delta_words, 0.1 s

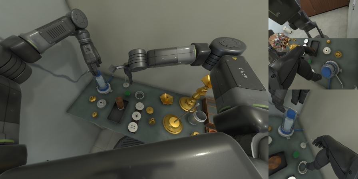R -34 416 385, 0 100 0, -33 0 94, 76, tips 15 1 124, 21 92 126, 4 92 126, -13 93 121, -28 93 108. L -242 361 414, -10 97 21, -40 -24 88, 81, tips 15 1 124, 23 -95 125, 6 -95 125, -10 -40 65, -21 -38 58. Base. Head -8 55. Camera 646, 0 82 57, 100 0 0

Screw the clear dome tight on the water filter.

R right 0 open 1t500500500i500500500m500500500r500499500l500502500 L right 6 up 7 near 11 tipnear 1 ccw 3 close 1t500500500i500500500m500501500r500500501l500499501 B500500500 E501500
